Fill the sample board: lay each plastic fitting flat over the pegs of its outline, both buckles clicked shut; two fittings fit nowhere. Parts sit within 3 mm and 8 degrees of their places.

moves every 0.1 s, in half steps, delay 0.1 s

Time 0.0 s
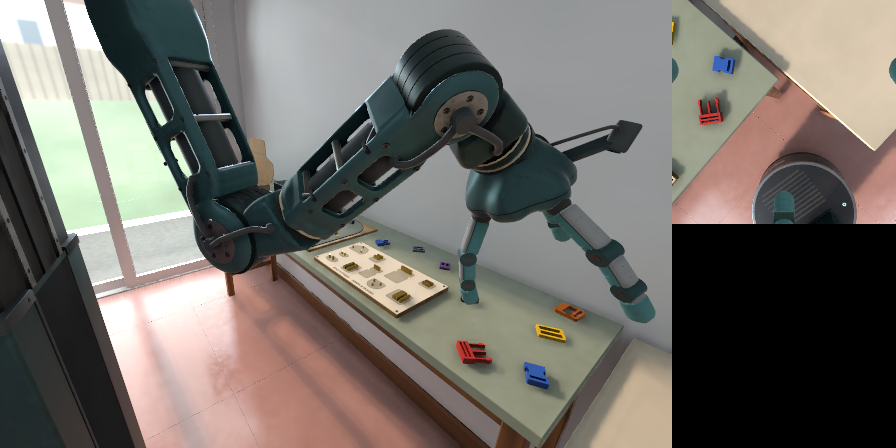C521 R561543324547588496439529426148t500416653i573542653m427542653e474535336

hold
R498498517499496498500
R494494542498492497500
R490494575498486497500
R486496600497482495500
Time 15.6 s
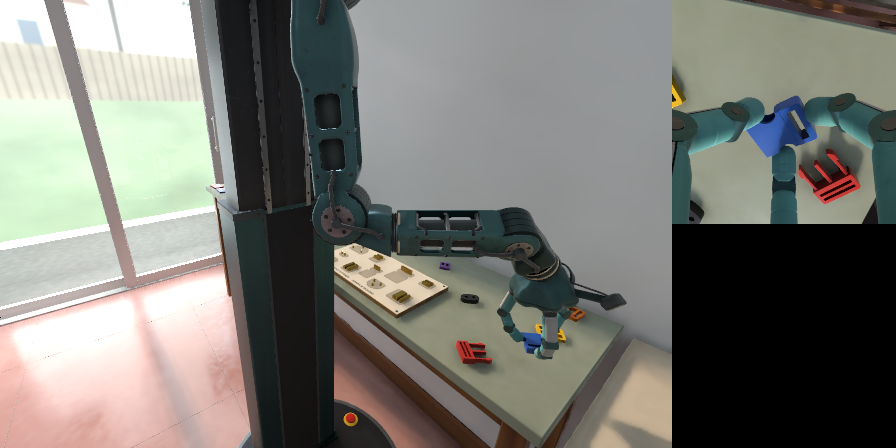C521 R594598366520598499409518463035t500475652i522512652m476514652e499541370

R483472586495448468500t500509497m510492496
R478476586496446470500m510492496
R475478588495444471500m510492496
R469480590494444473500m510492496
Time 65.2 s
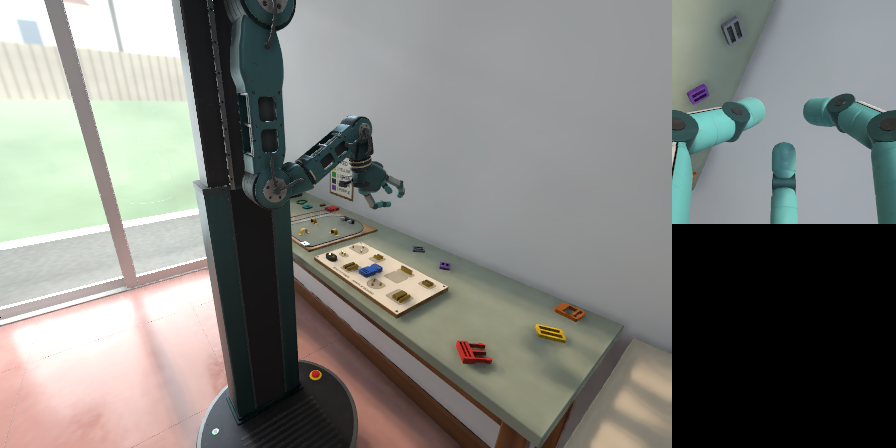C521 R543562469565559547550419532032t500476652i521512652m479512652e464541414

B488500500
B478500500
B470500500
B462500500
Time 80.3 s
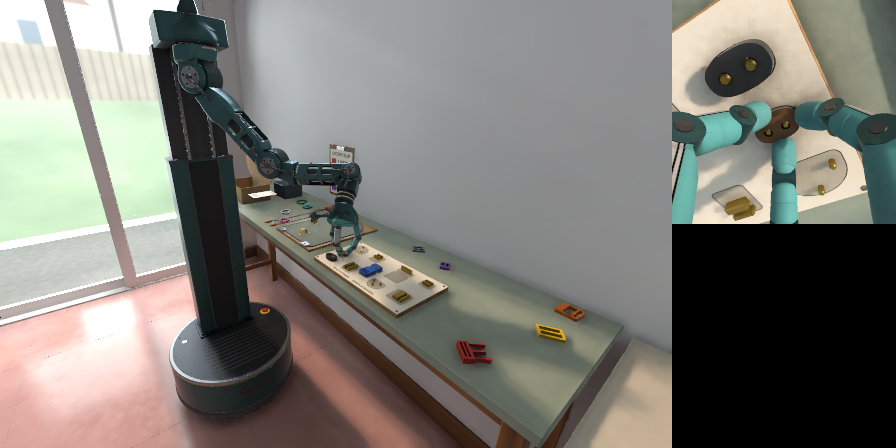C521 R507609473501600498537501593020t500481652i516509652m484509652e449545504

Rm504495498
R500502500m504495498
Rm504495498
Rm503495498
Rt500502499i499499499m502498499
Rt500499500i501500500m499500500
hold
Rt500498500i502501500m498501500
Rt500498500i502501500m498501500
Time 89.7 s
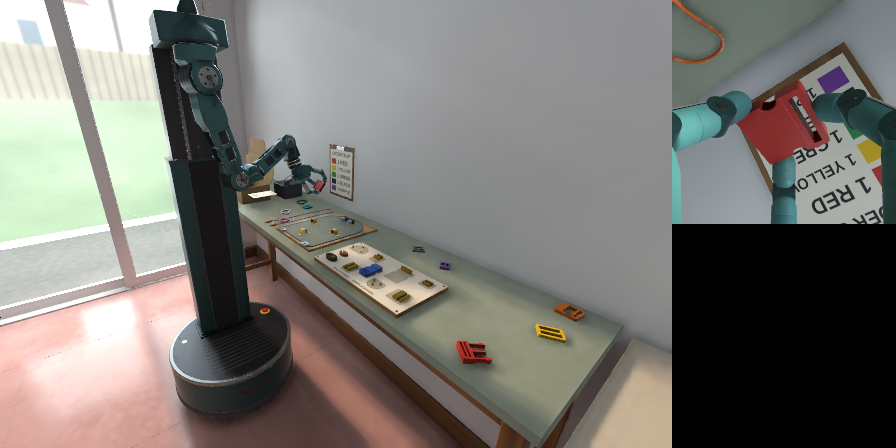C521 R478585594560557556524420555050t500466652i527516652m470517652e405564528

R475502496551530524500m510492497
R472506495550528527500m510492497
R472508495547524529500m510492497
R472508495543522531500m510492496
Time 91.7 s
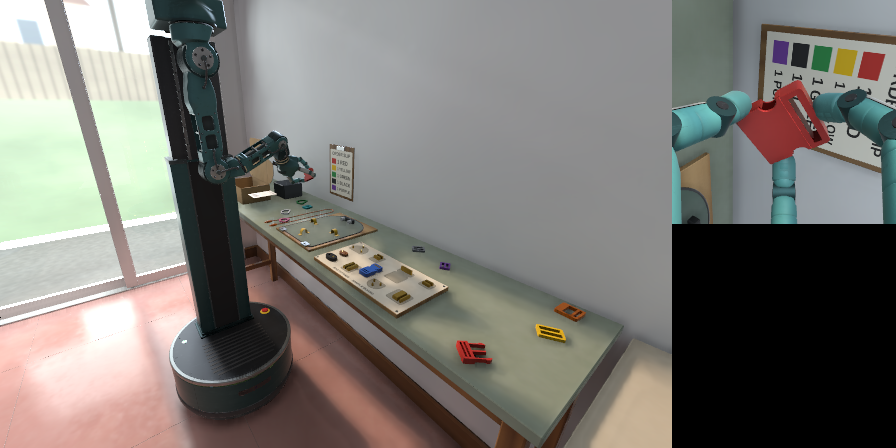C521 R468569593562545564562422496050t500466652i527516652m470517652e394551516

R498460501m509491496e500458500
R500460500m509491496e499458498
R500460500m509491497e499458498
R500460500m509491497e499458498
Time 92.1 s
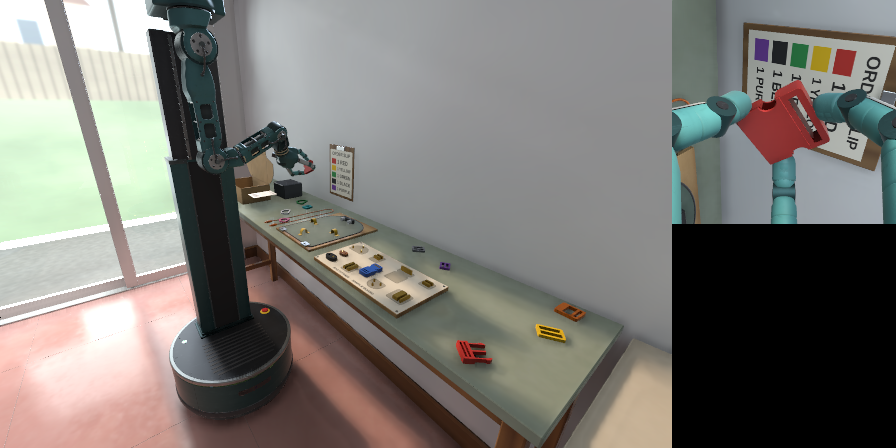C521 R468562593562545564562422496050t500466652i527516652m470517652e394542516

R500458500m509491497e500458500
R499464498m510491497e499458498
R500476500m510491497e496462498
R500490500m510491496
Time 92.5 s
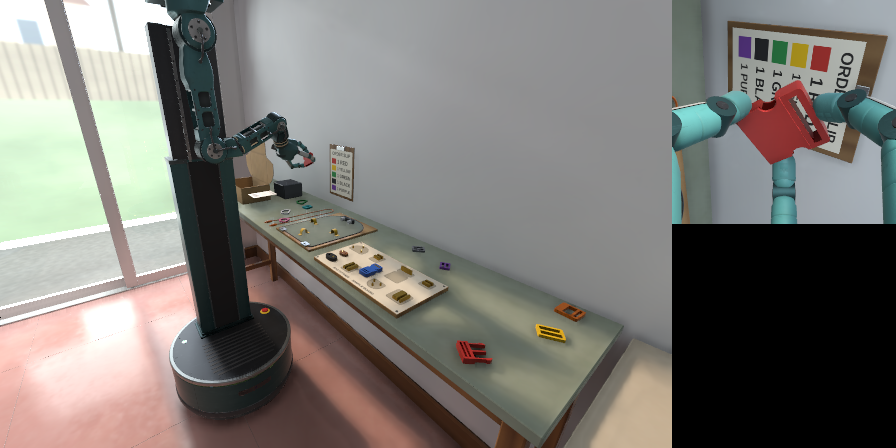C521 R468554593562545564562422496050t500466652i527516652m470517652e394533516

Rm510491496
Rm510491496
R500498500m509491496
Ri494496498m509491496
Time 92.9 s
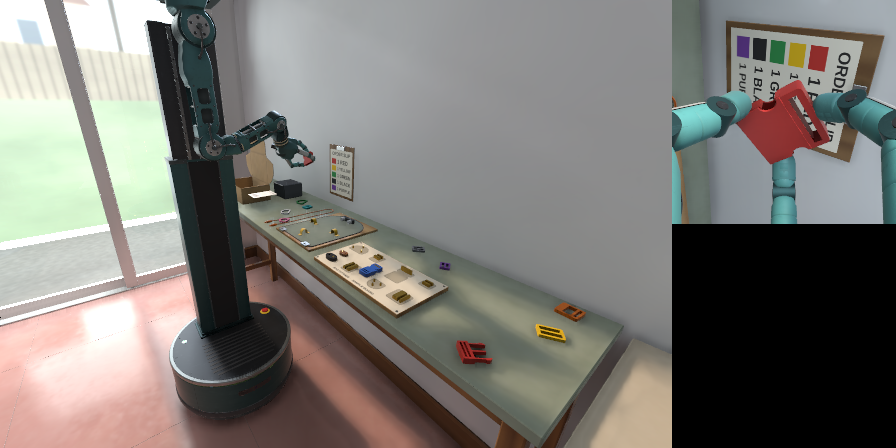C521 R468554593562545564562422496050t500466652i527516652m470517652e394533516

Rm509491496
Rm509491496 B504500500
Rm509491496 B510500500
Rm509491497 B516500500
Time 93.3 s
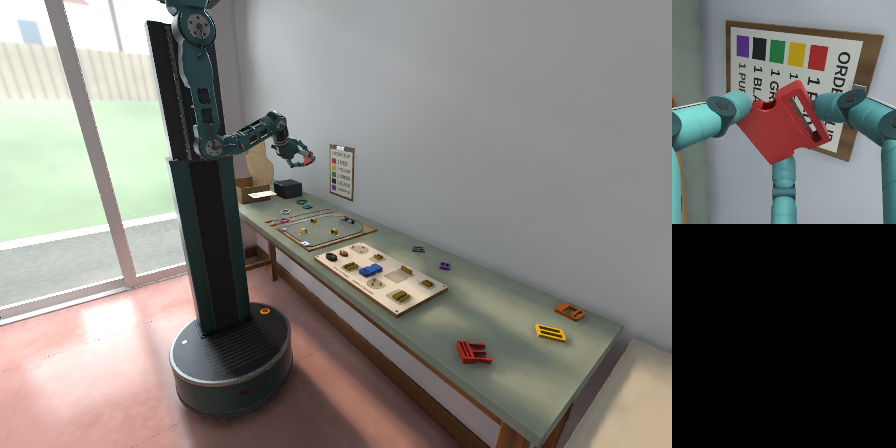C521 R469554592562545564562421496050t500466652i527516652m470517652e395533514

Rm509491497 B523500501
Rm509491497 B529500501
Rm510491496 B536500501
Rm510491496 B541500501
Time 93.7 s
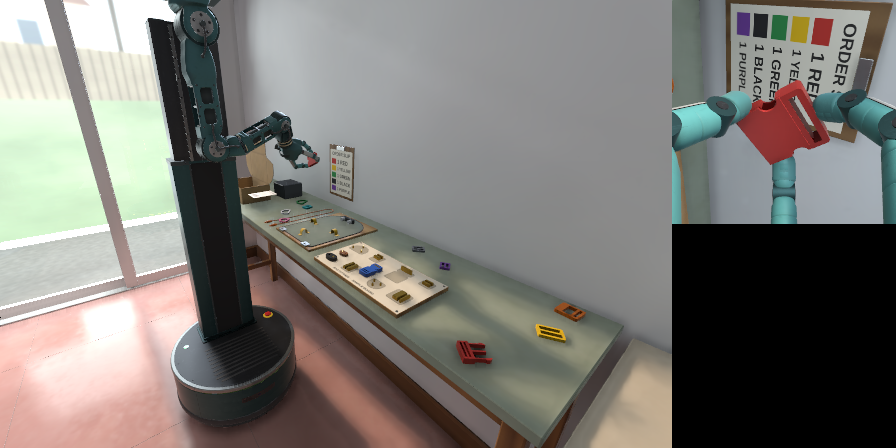C521 R476554582562545564562422496050t500466652i527516652m470517652e401533505

Rm510491496 B546500501
Rt500509497m509491496 B551500501
Rm509491497 B556500501
Rm509491497 B561500501
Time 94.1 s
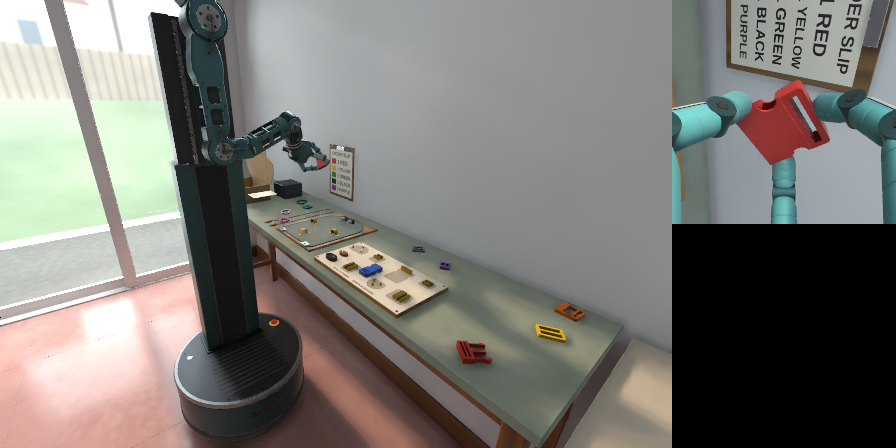C521 R488554565562545565562421496050t500466652i527516652m470517652e414533488

Rm510490497 B565500501
Rm510490497 B568500502
Rm510490496 B570500502
Rm510490496 B572500502
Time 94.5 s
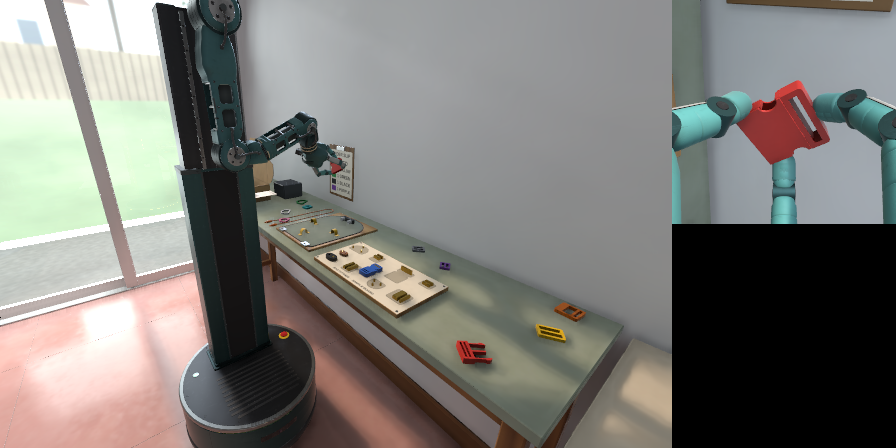C521 R505554543561545565562422496050t500466652i527516652m470517652e430533465

Rm510490496 B574500502
Rm510490496 B576500502
Rm510490496 B576500502
Rm510490496 B576500501
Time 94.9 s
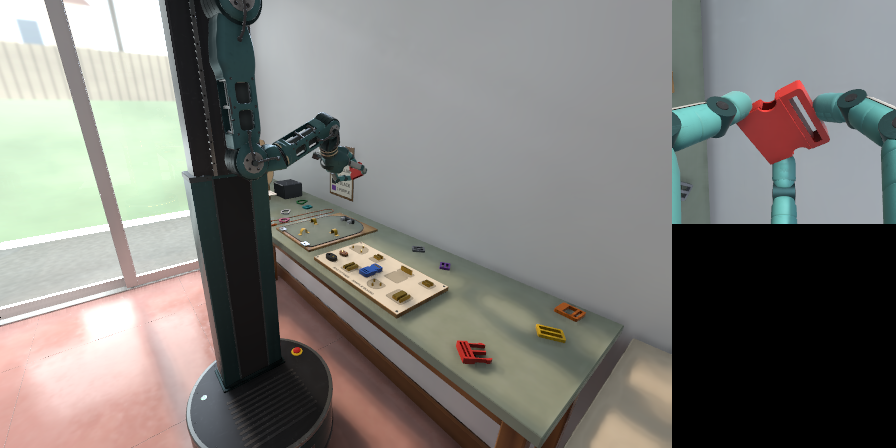C521 R525554514561545565562422496050t500466652i527516652m470517652e449533440

Rm510490496 B576500501
Rm510490496 B575500502
Rm510490496 B572500502
Rm510490496 B570500502
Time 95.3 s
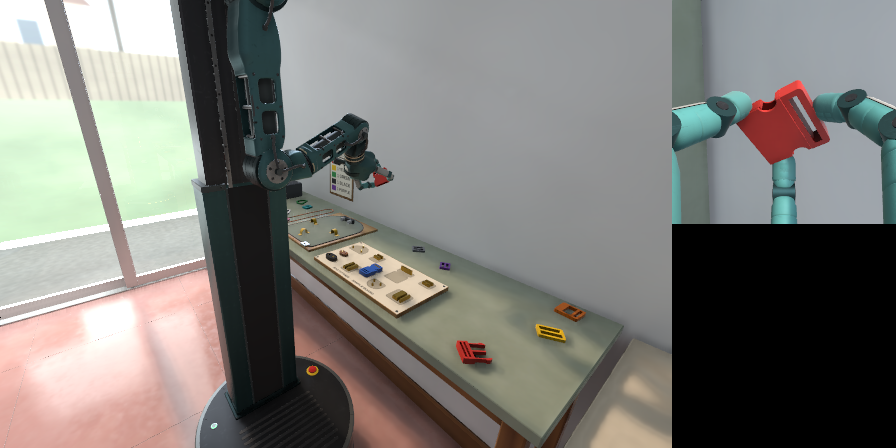C521 R542554493561545566562422497050t500466652i527516652m470517652e468533415

Rm510490496 B567500501
Rm510490496 B564500501
Rm510490496 B560500501
Rm510490496 B556500502
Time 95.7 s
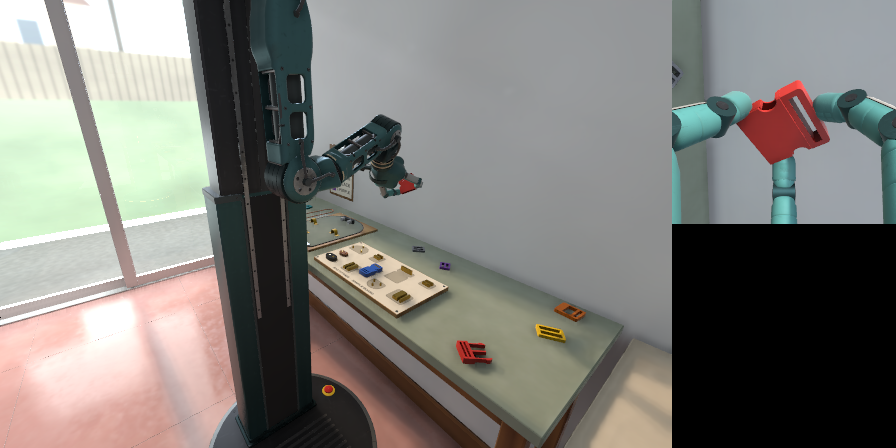C521 R558554471560545566562422497050t500466652i527516652m470517652e484533393

Rm510490496 B551500502
Rm510490496 B546500501
Rm510490496 B540500501
Rm510490496 B534500501
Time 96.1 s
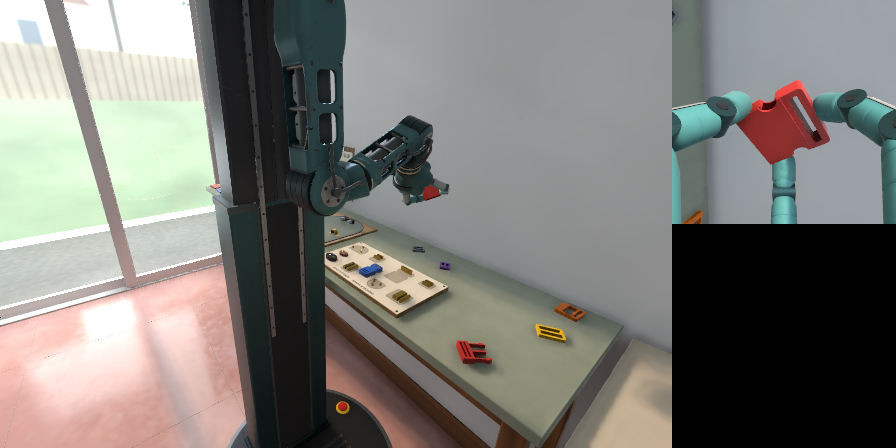C521 R569554456560545566562422497050t500466652i527516652m470517652e496533377

Ri494497498m510490496 B528500500
Rm510490496 B522500500
Rm510490496 B516500500
Rm510490496 B509500500
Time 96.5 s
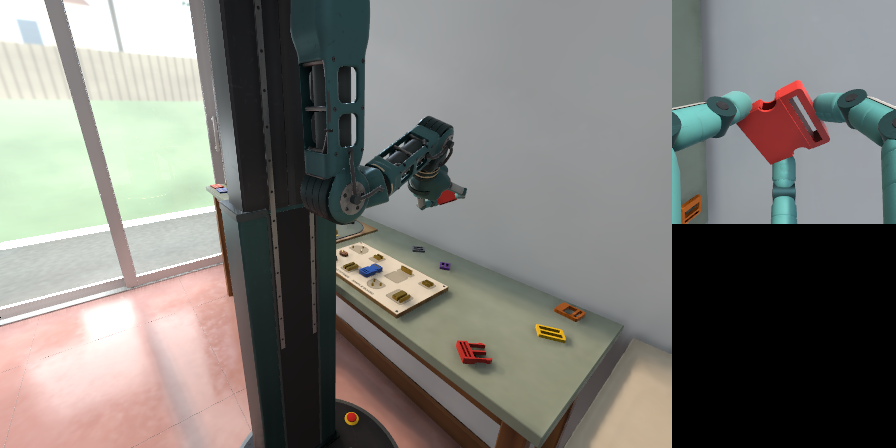C521 R575554448560545566562422497050t500466652i527516652m470517652e502533369

Rm510490496
Rm510490496
Rm510490496
Rm510490496
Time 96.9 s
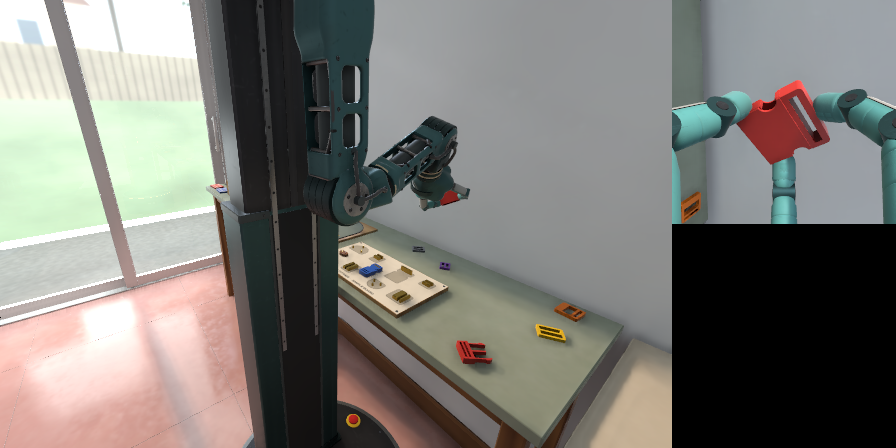C521 R575554448560545566562422497050t500466652i527516652m470517652e503533369

Rm510490496
Rm510490496
Rm510490496
Rm510490496
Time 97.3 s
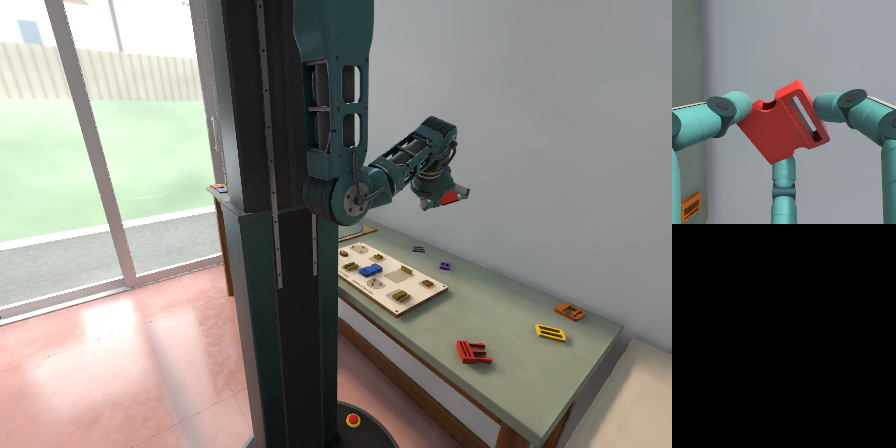C521 R576554447560545566562422497050t500466652i527516652m470517652e503533369

Rm510490496
Rm510490496
Rm510490496
R495502499507504508500m510490496
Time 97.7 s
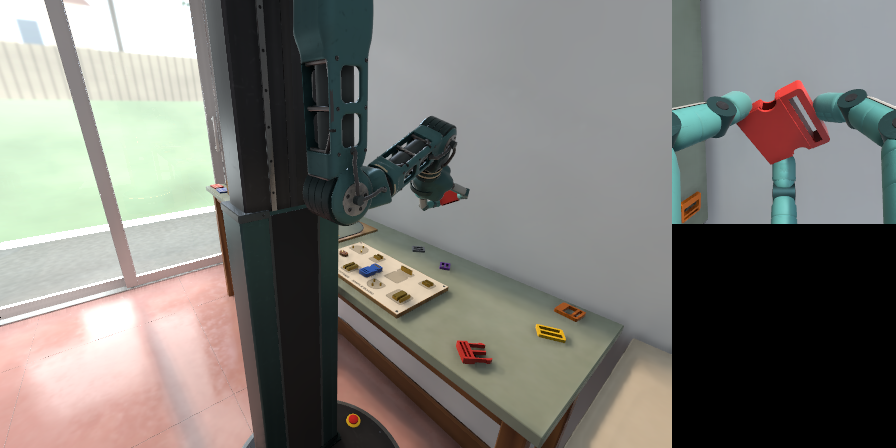C521 R575554448560545566562422497050t500466652i527516652m470517652e503533369

R486506496515510519500m510490496
R476512495520516530500m510490496
R468516493521518541500m510490496
R464522493518520547500m510490496
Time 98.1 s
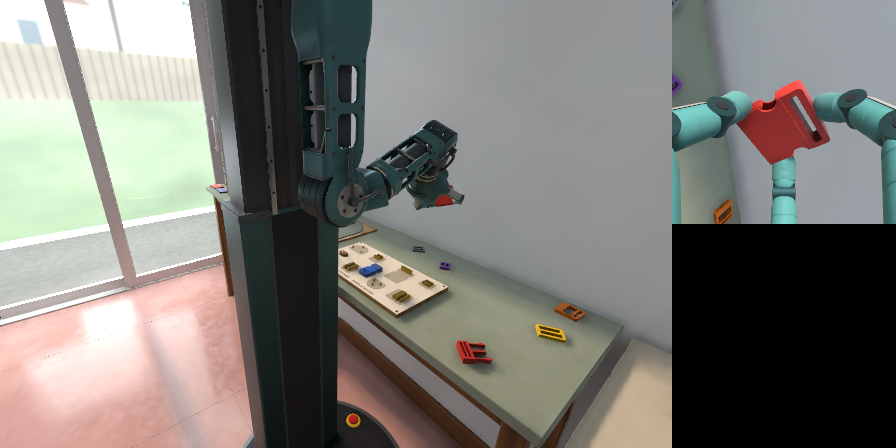C521 R570557446556550566578441479050t500466652i527516652m470517652e500533367

R461526492513522550500m510490496
R463530491502522552500m510490496
R463532491492520553500m510490496
R464536493482518552500i495497498m510490496
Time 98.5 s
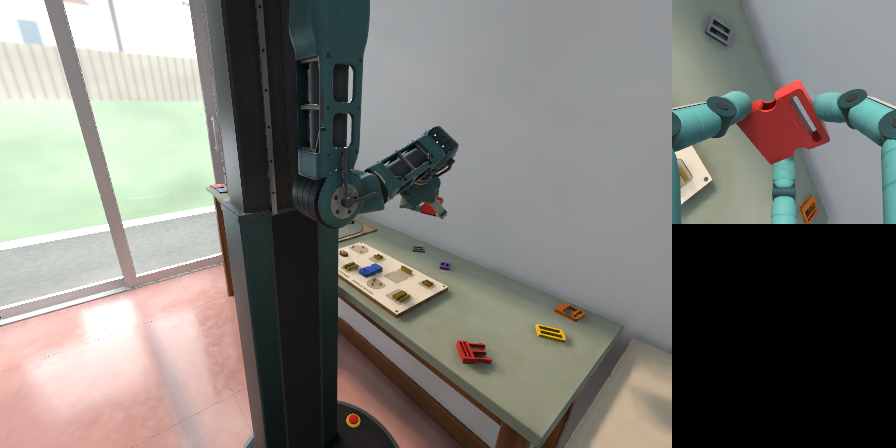C521 R563563445546567559589469466050t500466652i527516652m470517652e500533367

R466540494472516548500m510490496
R471544494466514545500m510490496
R471550494459512542500m509490496
R474556494456508539500m509490496
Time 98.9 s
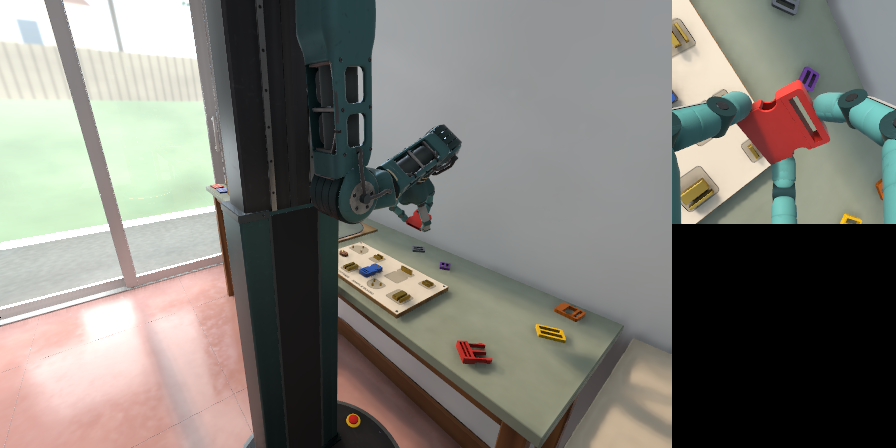C521 R555573443525590536592490461050t500466652i527516651m470517652e508533373

R476562495455504538500t500508498m509490496
R479572496456502532500m509490496
R481582495460500527500m509490496
R488578495472500519500m509490496
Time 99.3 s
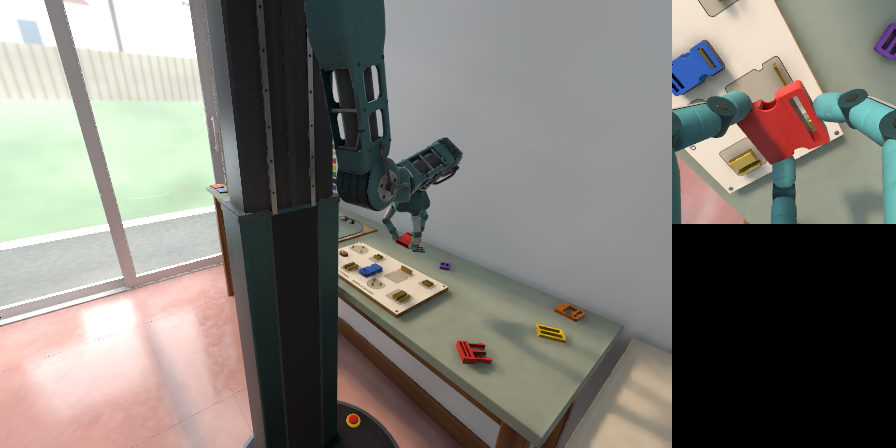C521 R550588441503600505592500461050t500466652i527516651m470517652e518530384

R494564497485500511500m509490496
R496538498m509490496
R497516499m509490496
R500502500500500500500m509490496
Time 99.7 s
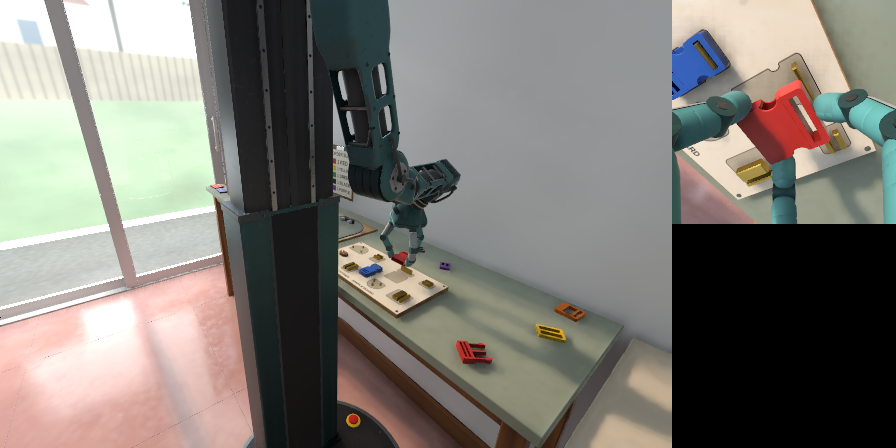C521 R549598440498600498592501461050t500466652i527516651m470517652e521529387

Rm509490496
Rm509490496
R500500500m509490497
R501508502m509490497
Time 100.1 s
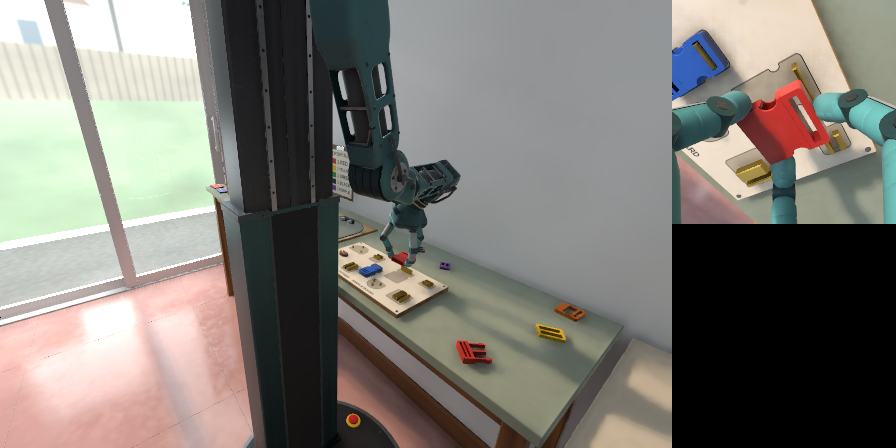C521 R549598440498600498592501461050t500466652i527516651m470517652e521529388

R500518504503498501500m509490496
R501522506m510489496
R500524504m510489496
R502522503502500499500t500509497m509489496
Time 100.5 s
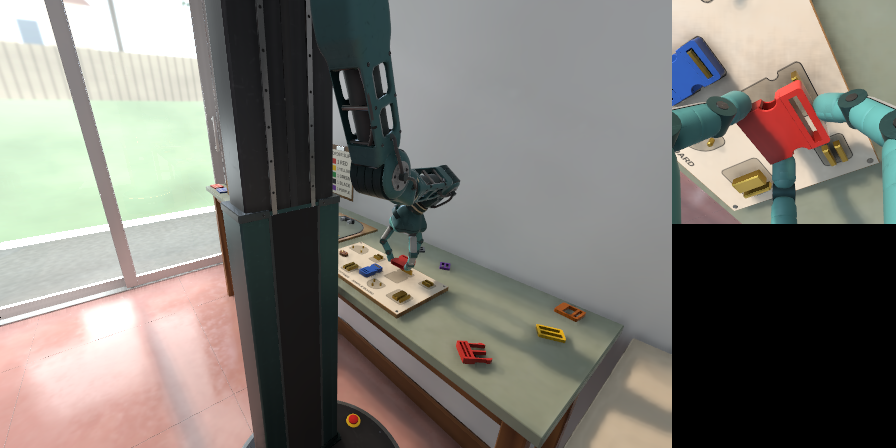C521 R549603441497600499592502462050t500466652i527516651m470517652e523528389

R501516502m509489496
R500512500m509490497
R500510500t500508498m509490497
R500508500m509490497
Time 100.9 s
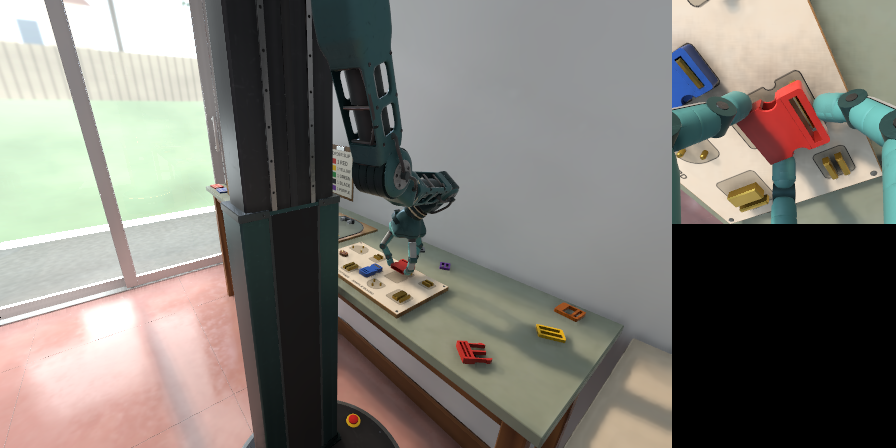C521 R549605441498600500592502461050t500466652i527516651m470517652e523528390

R500508500m510489496
R499508498t500509498m510489496
R500508500i495497499m510489496
R500508500m510489496
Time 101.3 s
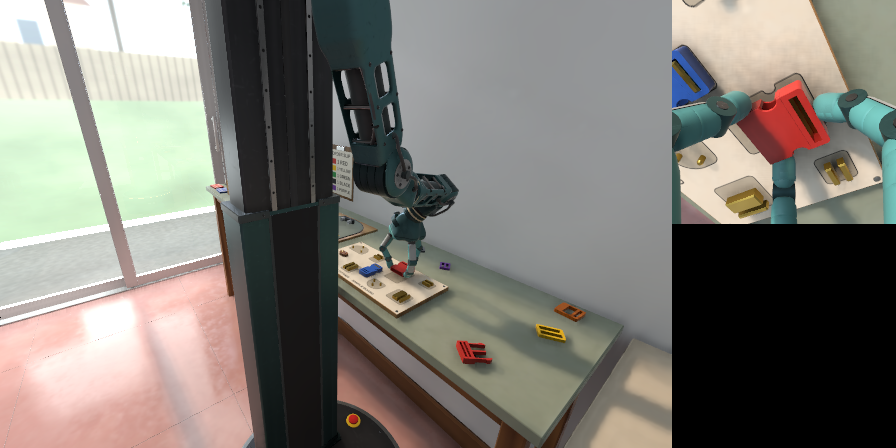C521 R549607441498600500592502461050t500466652i527516652m470517652e524528390

R500508500m509489496
R500508500m509489496
R500508500m509489496
Rm509489496
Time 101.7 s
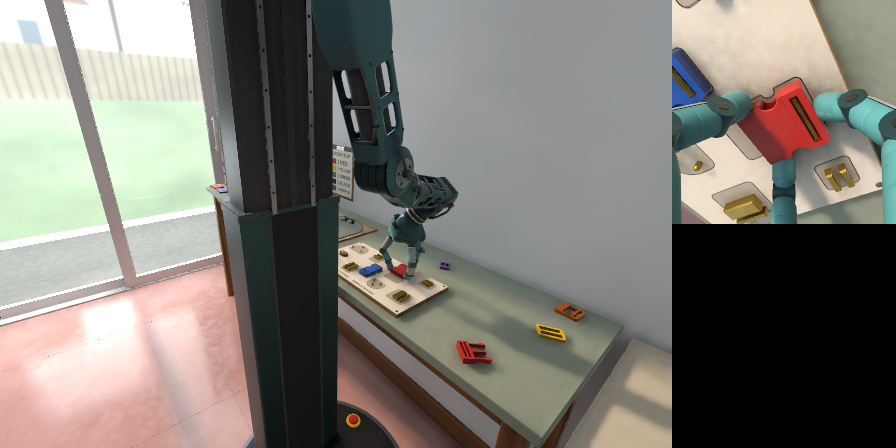C521 R549608441498600500592502461050t500466652i528516652m470517652e524527391

Rm509490496
R500500500m509490496
Rm509490496
Rt500507498i496497499m508492497
Rt500503499i498499499m503496499
Rt500499500i501500500m499500500
Rt500499500
Rt500498500i502501500m499501500
Rt500498500i502501500m498501500
Rt500496500i504502500m497502500
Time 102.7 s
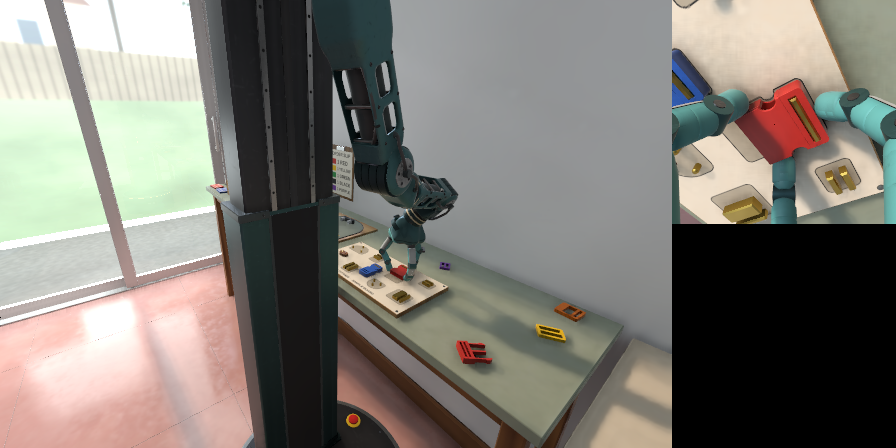C521 R549609441498600500592502461056t500463653i529517652m468519652e524527391

Rt500497500
Ri504502500m499501500
hold
hold
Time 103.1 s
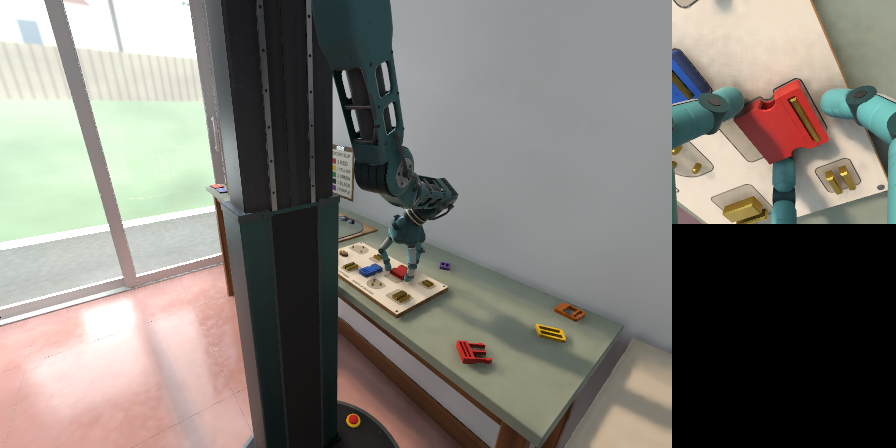C521 R549609441498600500592502461062t500460653i533519652m466520652e524527391

R500496500
R500488500
R500478500
R499470498
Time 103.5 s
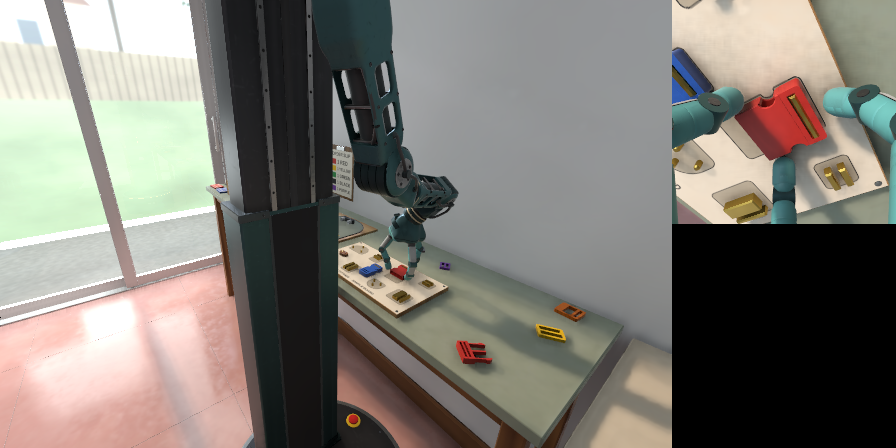C521 R549606441498600500592502461063t500460653i534520652m466520652e523528390

R499466498
R500466500
R500476500
hold
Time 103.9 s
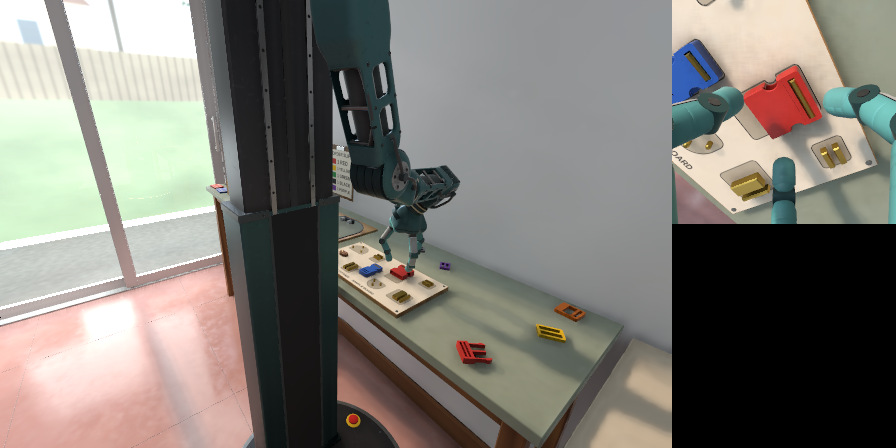C521 R549600441498600500592502462063t500460653i534520652m466520652e522528388

hold
hold
R508482491509508495500t500499500i502501501m499501501
R517466477516516488500
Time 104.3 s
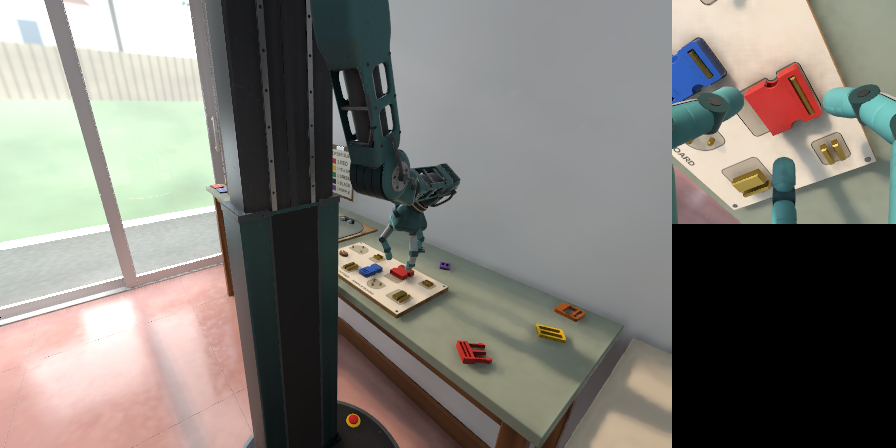C521 R550598441499600502592502460063t500460653i534520652m465520652e521529387

R524462458527528482500
R532470447534536478500
R535476436534540476500
R535482433533544477500
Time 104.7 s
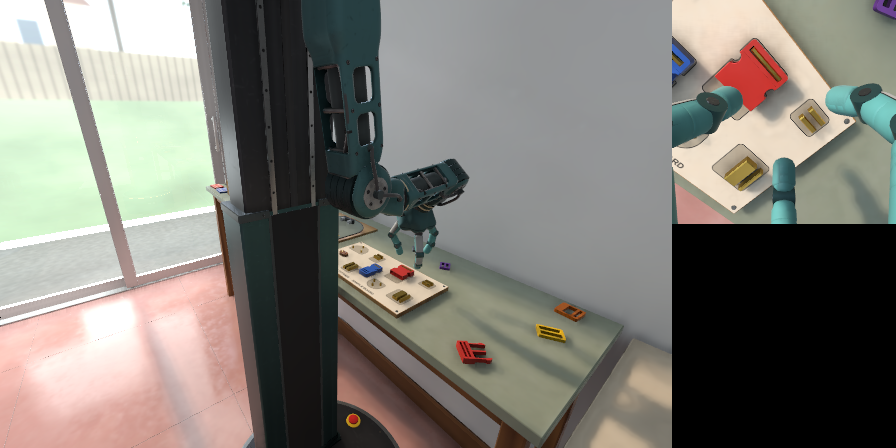C521 R557592431516596522580501439065t500459653i536521653m464521653e507533371

R533486430531548478500
R532490424527550480500
R528492417523554484500
R526494413522556490500
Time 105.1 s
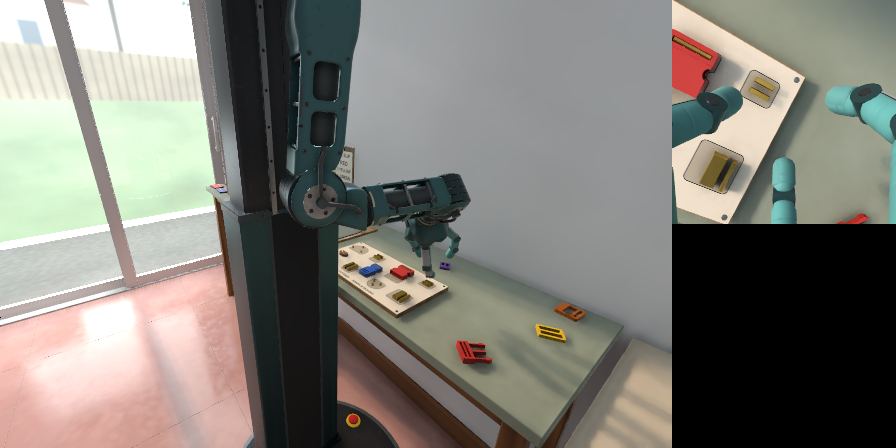C521 R564589415538587531553507416065t500459653i536521653m464521653e488531365

R520498410517558497500
R517500409511558503500
R510502413507558512500
R505504416505558520500
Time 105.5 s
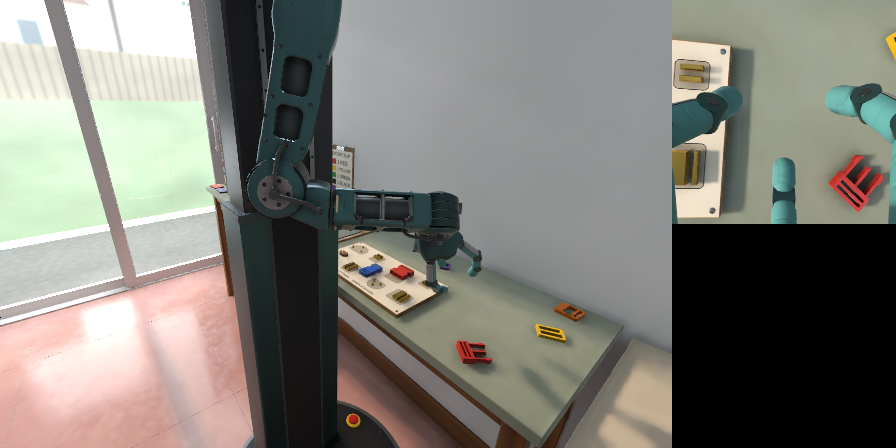C521 R568588394547586520509517402065t500459653i536521653m464521653e478529370

R499508422501554530500
R497510428498550533500
R494514434498548536500
R491516440498546540500
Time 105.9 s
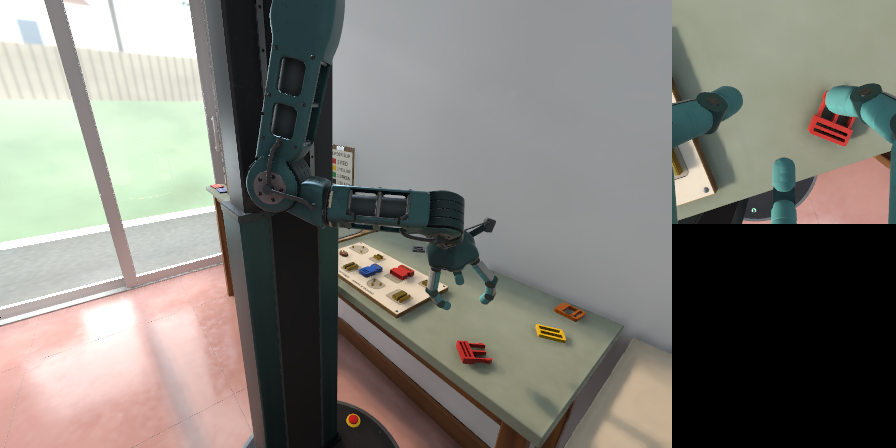C521 R567590381532594507474516405065t500459653i536521653m464521653e480530374

R491520448496542541500
R490524455498536540500
R492532466498528533500
R493534476500520523500
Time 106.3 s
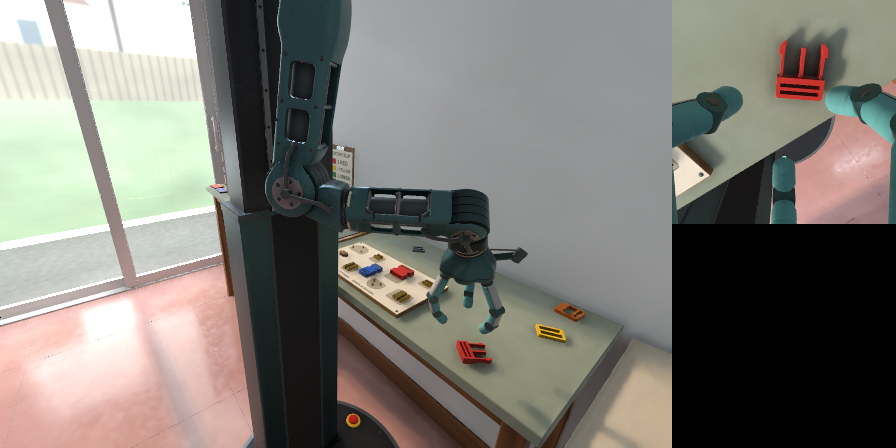C521 R564597370503600500446502416065t500459653i536521653m464521653e489531373

R496524489498510513500
R498508497
hold
hold
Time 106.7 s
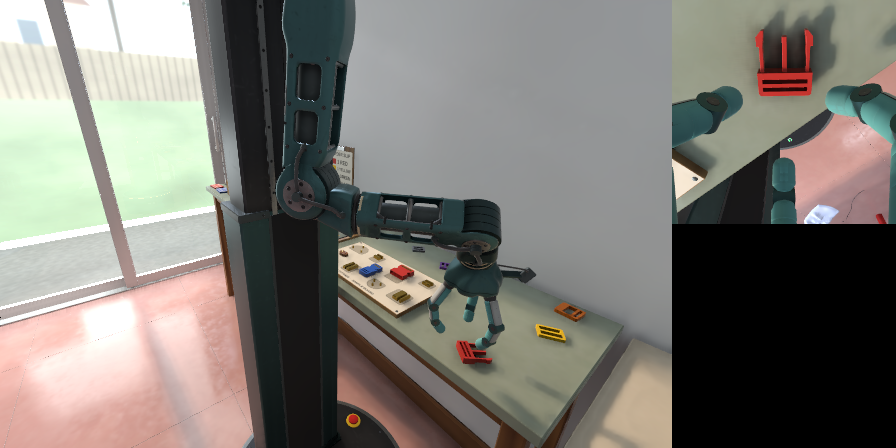C521 R563599369500600500443500418065t500459653i536521653m464521653e491532372

R500516500
R501530497502498499500
R499536498
R499536498499498498500
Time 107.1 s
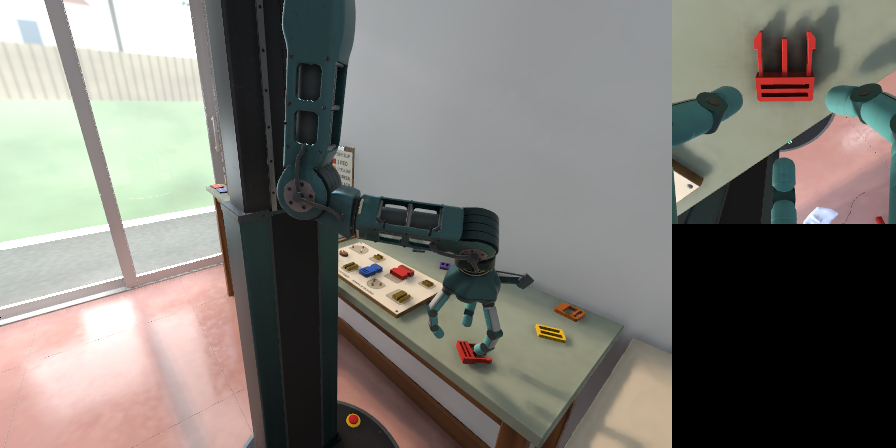C521 R563604369500600500444500417065t500459653i536521653m464521653e492532372

R500536500
R500532500
R500524500
R500516500
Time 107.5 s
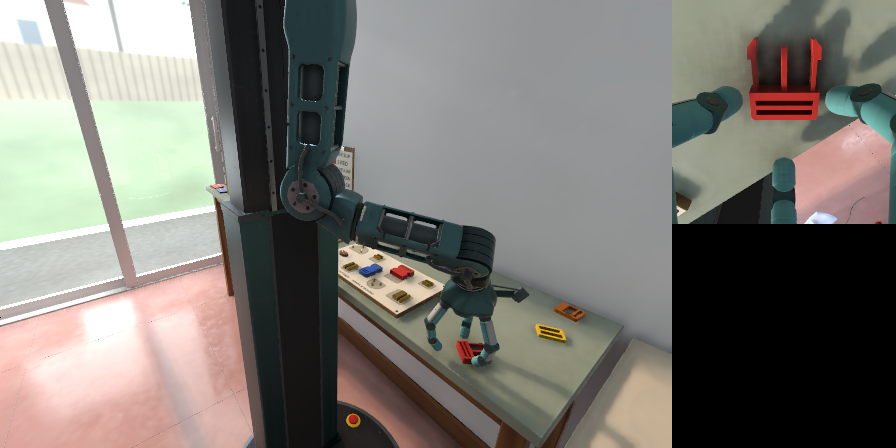C521 R563611369501600500445500417065t500459653i536521653m464521653e493532372

R502508499
hold
hold
R498500501
hold
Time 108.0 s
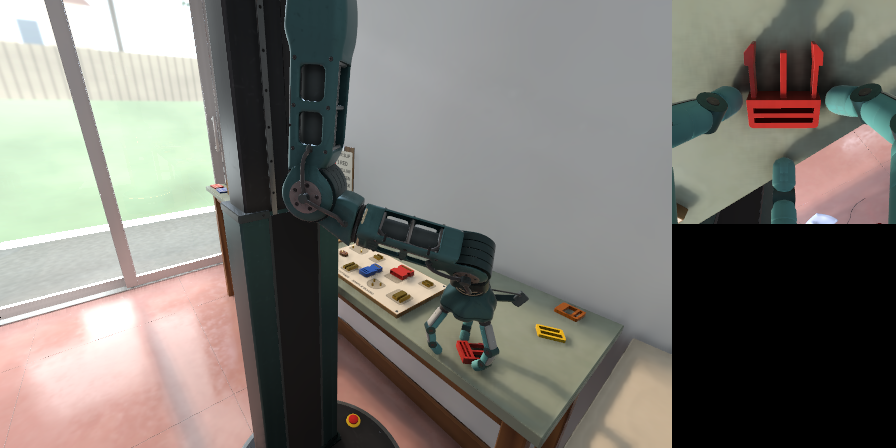C521 R564612369501600500444500417065t500459653i536521653m464521653e493532372

hold
Rt500505500i495497500m505497500
hold
Rt500505500i495497500m505497500
Rt500505500i495497500m505497500
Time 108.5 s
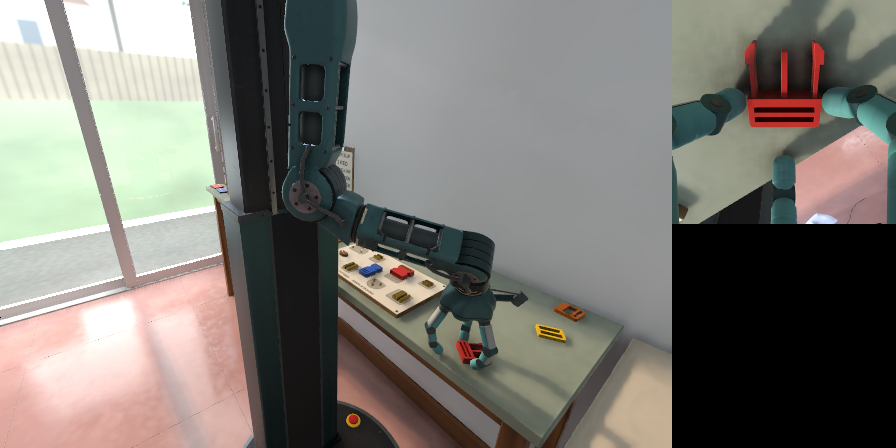C521 R563612369501600500444500417057t500463653i532518653m468518653e493532372

Rt500501500i499499500m505497500
Rm505497500
Rm505497499
Rm505497499
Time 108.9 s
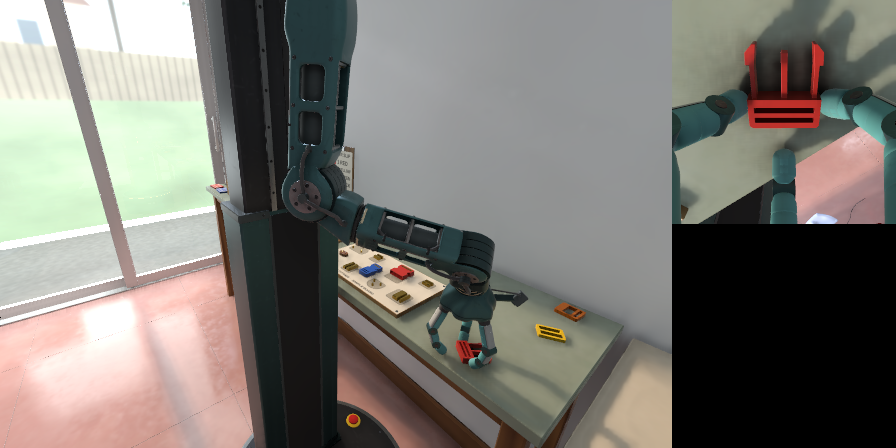C521 R563611369501600500444500417051t500464653i531518653m474515653e493532372

Rm505497500
hold
Rm504498500
Rm505497500
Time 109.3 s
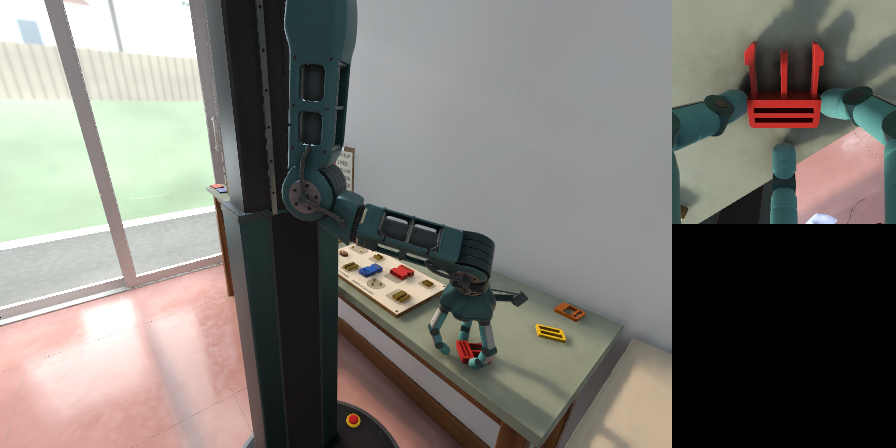C521 R563611369501600500444500417047t500464653i531518653m479512653e493532372

Rm505497500
Rm505497500
Rm505497500
Rm505497500
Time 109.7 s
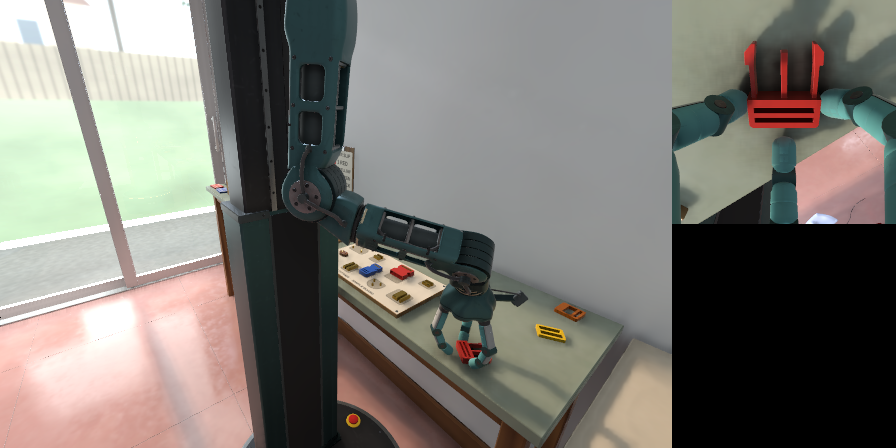C521 R563611369501600500444500417043t500464653i531518653m485509653e493532372

Rm505497500
Rm505497500
Rm505497500
Rm505497499
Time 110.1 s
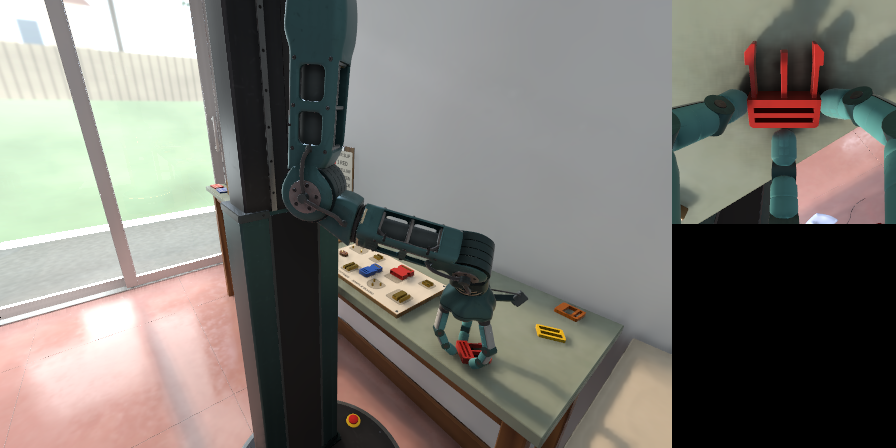C521 R563612369501600500444500417038t500464653i531518653m491505653e493532372

Rt500502500i497498499m502499499
Rt500506498i492496497m505497496
Rt500509497i488493496m508495494
Rt500510497i487493496m509495494
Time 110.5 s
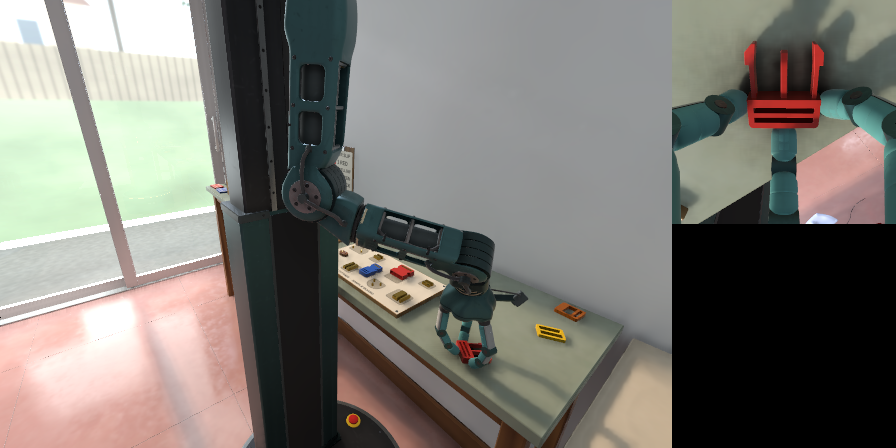C521 R563612369501600500444500417034t500465652i530517652m495503651e493532372

Rm507496495
Rm507496496
hold
hold
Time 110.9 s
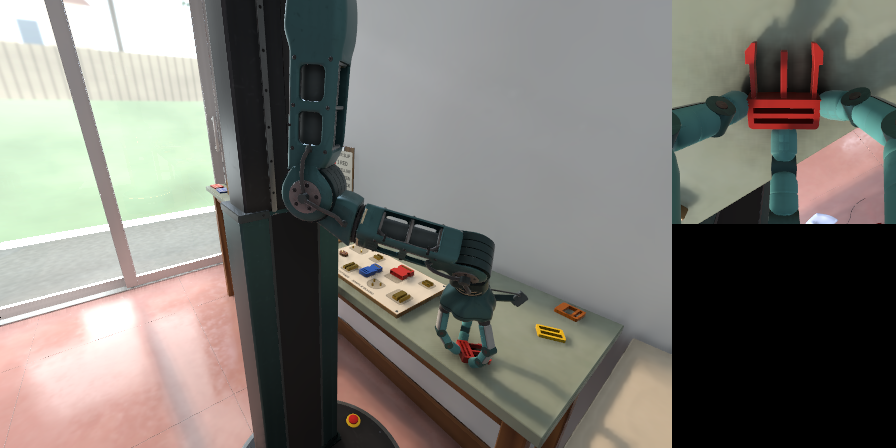C521 R563612369501600500444500417032t500465652i530517652m496502650e493532372

R500488500
R500476504501498497500
R500462528503492485500
R496454558505482469500
